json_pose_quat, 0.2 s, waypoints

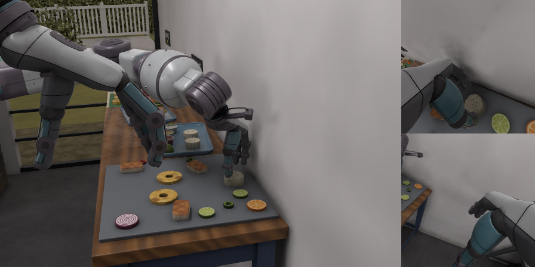R 582 -329 312, 1 0 -100, 100 0 1, 119, tips 21 -14 152, 30 130 154, 6 130 155. L 844 152 66, 0 1 -100, -50 -87 -1, 66, tips 21 -15 153, 34 -102 155, 9 -101 155. Camera 679 -805 496, 7 94 -33, 100 -9 -3
{"right": {"position": [0.582, -0.329, 0.312], "rotation": [0.004, 0.706, 0.708, 0.006], "gripper": 0.119, "thumb": [0.021, -0.014, 0.152], "index": [0.030, 0.130, 0.154], "middle": [0.006, 0.130, 0.155]}, "left": {"position": [0.844, 0.152, 0.066], "rotation": [0.005, -0.966, 0.258, 0.001], "gripper": 0.066, "thumb": [0.021, -0.015, 0.153], "index": [0.034, -0.102, 0.155], "middle": [0.009, -0.101, 0.155]}}

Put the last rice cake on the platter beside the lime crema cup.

{"left": {"position": [0.844, 0.151, 0.057]}}
